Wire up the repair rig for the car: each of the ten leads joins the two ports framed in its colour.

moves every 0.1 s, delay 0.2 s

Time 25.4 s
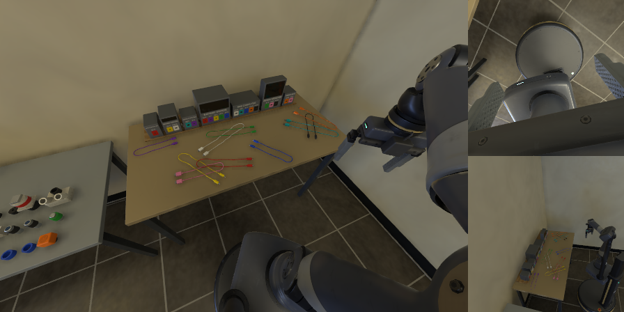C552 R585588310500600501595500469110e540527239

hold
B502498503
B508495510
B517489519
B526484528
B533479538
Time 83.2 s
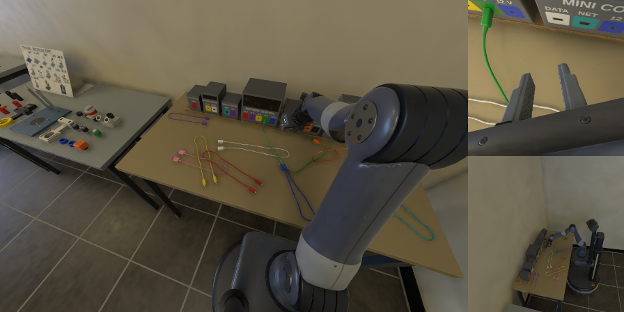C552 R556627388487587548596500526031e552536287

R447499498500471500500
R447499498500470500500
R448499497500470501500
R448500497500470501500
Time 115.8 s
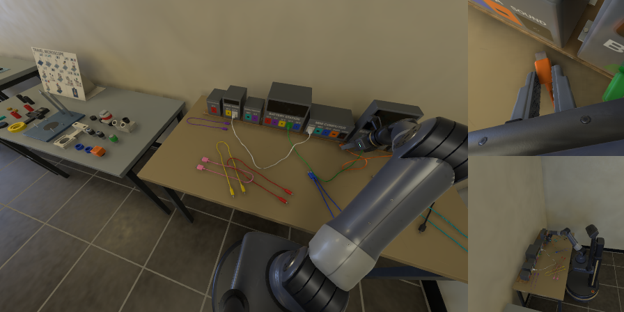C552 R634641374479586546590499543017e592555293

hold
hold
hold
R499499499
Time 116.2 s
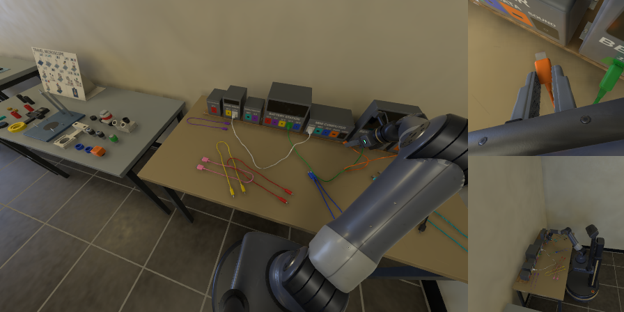C552 R634637372479586546590499543017e591553292

R499498498
R498495494500502500500
R496492489500505501500
R493488485500511501500
R489487484499517500500
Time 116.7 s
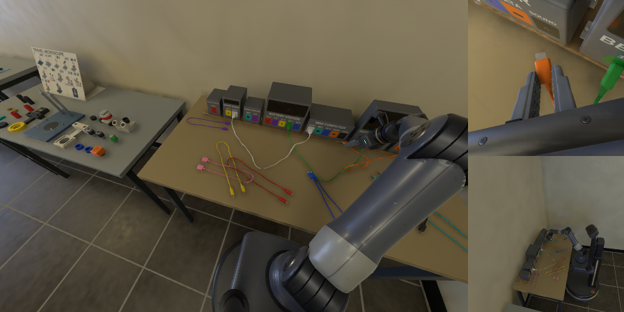C552 R633636371480586546591500541017e589550290

R481488488499523499500
R473493494500526499500
R470499502500527500500
R473504510500527500500
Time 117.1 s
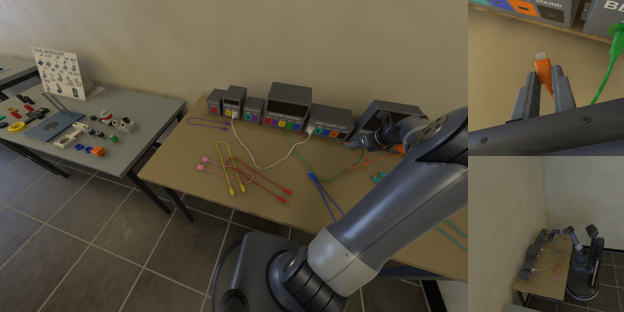C552 R627632366493587549599500514017e578540283

R485507518500524500500
R495507523500519500500
R502506523500511500500
R504504517
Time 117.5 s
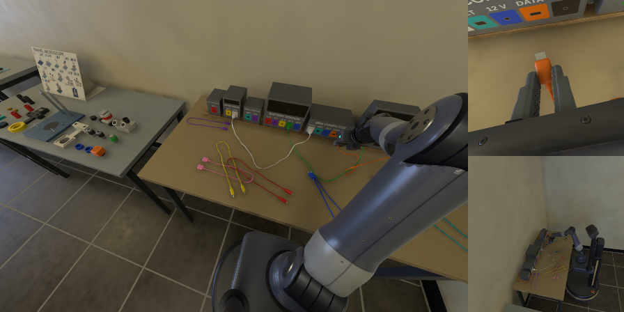C552 R618634371512587548597500476017e571539286

R503501509
hold
hold
hold
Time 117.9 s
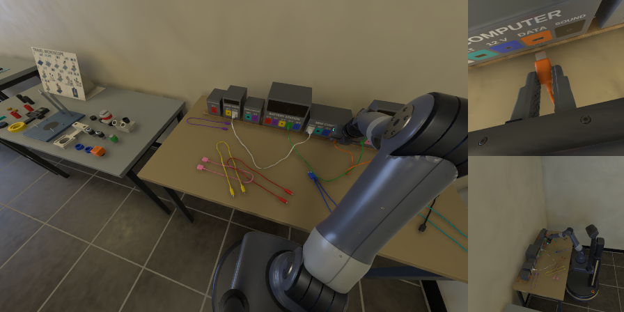C552 R619636378515587547596500470017e572541289

hold
R501499499
hold
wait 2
R502500503500501500500
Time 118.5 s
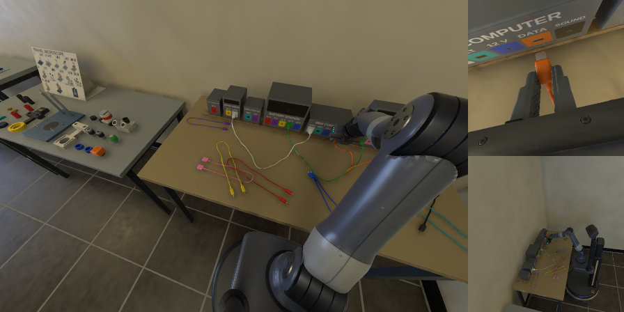C552 R619636377515587548596500470017e572541289

R504500507
R503500507500501500500
R502500505
R502499504
R502499504
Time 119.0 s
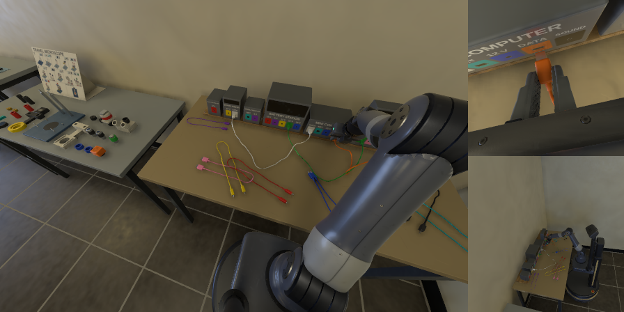C552 R621636380515587547595500469017e573543291

R502500507
R504500511501500500500
R504501510
R504501510502500499500
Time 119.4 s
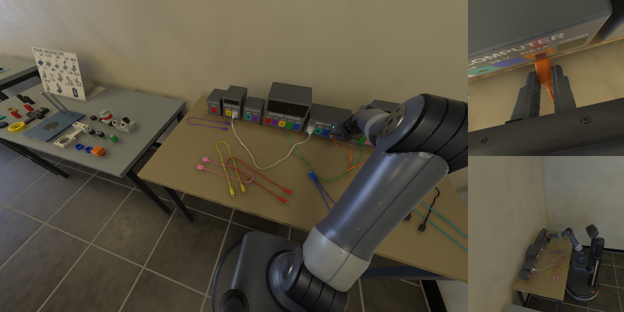C552 R621636382515587547595500469017e574544293

hold
hold
R503500505
R502500502501500499500
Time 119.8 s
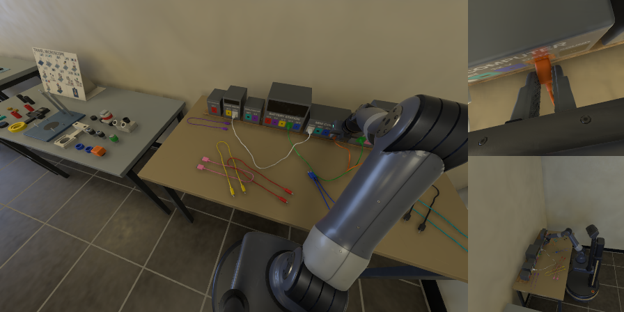C552 R622636384515587547595501469017e574545294

R501500500
R500500498
hold
hold
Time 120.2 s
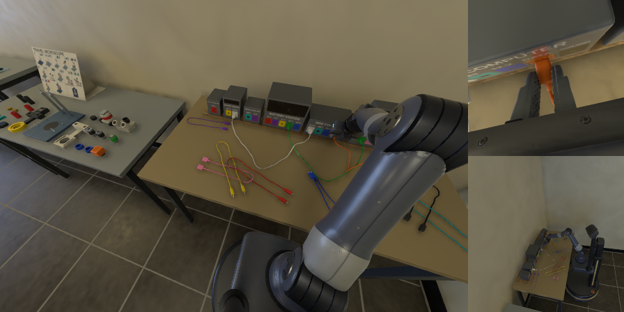C552 R621636383515587547595500469017e574544293

R501500498500500500510
R501500498500500500509
hold
hold
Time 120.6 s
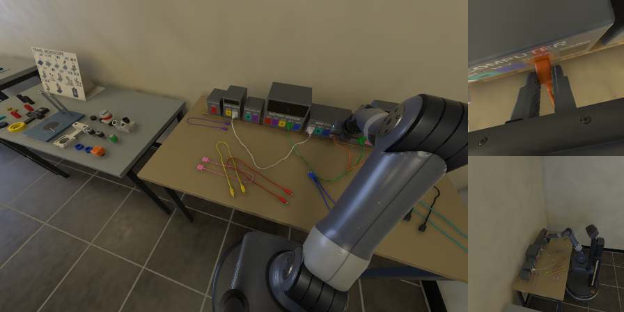C552 R622636383515587547595500469026e574544293

R499498499
R498492496
R499485491
R505480483
R514480476
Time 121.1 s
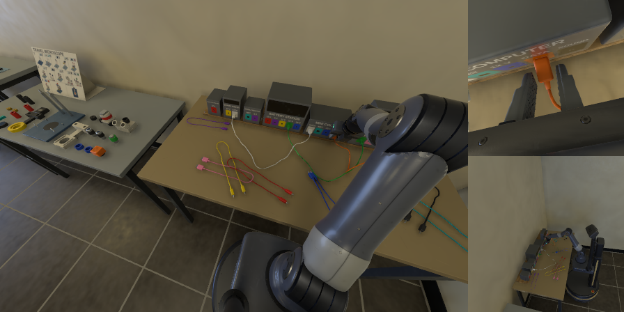C552 R621634382515587547595500469026e573542290

R532486476
R549494478500500501504
R558498480
R558499482
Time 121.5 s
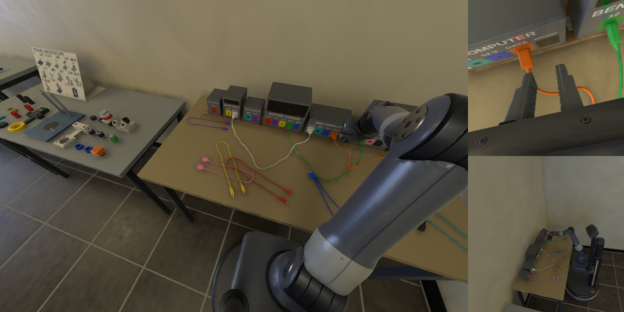C552 R634627371515587548595500469027e577541285

R557499483
R557499483
R558499483500499499500
R557500484
